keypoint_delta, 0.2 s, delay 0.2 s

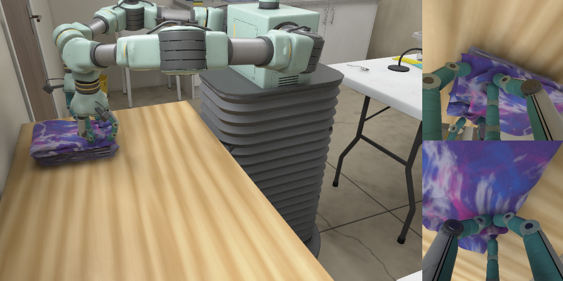R -398 446 939, 4 99 -15, -28 15 95, 26, tips 0 -10 146, 9 4 146, -37 21 147. L -331 444 817, -11 99 11, -32 7 -94, 26, tips 0 10 146, 37 -21 147, -9 -5 147. Base. Camera 509, 0 49 87, 100 0 0

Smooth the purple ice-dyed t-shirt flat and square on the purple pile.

R500501500501498496498500504t500500500i500500500m500500500 L500502500502499505498499495t500500500i493504502m500500500 B500500500
